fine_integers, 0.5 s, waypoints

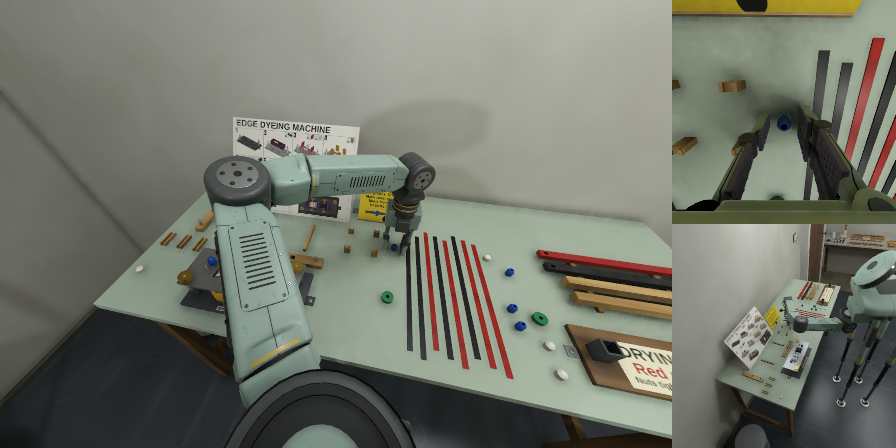R 660 -251 25, 0 0 -100, -34 -94 0, 36. Base. Camera 237 -12 551, 71 -11 -70, -15 -99 0
66022,-25108,2476,30928,-5463,6,3600,0,0,0

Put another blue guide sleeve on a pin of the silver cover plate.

66029,-25117,2526,30937,-5457,7,0,-2,-5,0
